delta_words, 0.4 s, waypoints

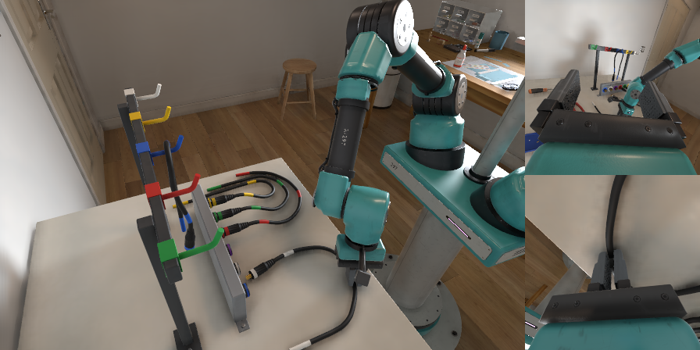R 216 648 395, 0 97 -23, -100 1 5, 9. L 463 326 239, -95 -28 15, 16 0 99, 94. Camera 665, 0 65 76, 100 -1 0

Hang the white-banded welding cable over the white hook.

R left 5 up 16 near 1 tipleft 1 close 9 L right 0
